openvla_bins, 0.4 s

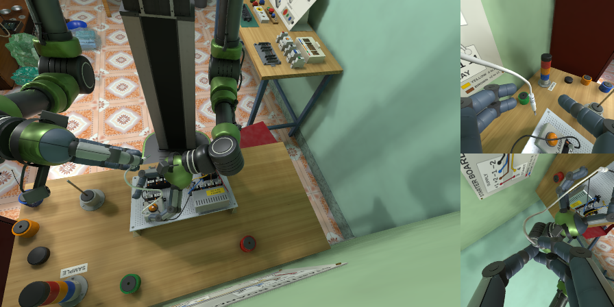R -172 12 378, 77 21 60, -61 1 79, 0, tips 0 -6 144, 12 9 146, -12 0 143. L -207 130 519, -66 75 -6, -72 -61 34, 58, tips 0 38 136, 12 -37 137, -12 -36 138. Base. Camera 801, 13 -50 -86

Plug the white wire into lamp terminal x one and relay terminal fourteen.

128 128 128 128 128 128 0 128 128 128 128 128 128 128 128 128 139 116 132 128 125 128 119 128 128 128 128 128 128 128 128 128 128 128 128
